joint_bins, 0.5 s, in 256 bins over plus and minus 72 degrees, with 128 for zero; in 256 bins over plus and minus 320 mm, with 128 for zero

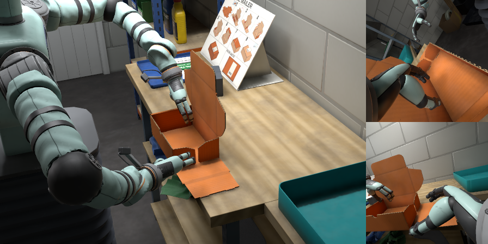R joints 20 82 -73 128 93 39 8, 338 -201 951, 25 86 -44, 97 -20 16, 74, tips 13 -4 104, 18 83 105, 3 83 105. L joints 73 49 -86 105 -114 38 153, 441 34 944, 22 -1 -98, -4 100 -1, 50, tips 13 -8 104, 18 -70 106, 4 -71 105. Torso joints 327. Base. Camera 106 -1246 1659, 22 85 -49, 96 -29 -7

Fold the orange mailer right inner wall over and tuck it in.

106 117 127 96 75 166 166 234 128 128 128 128 128 128 128 128 128 118 120 124 115 125 119 125 157 128 128 128 128 128 128 128 128 128 128 128 128 128
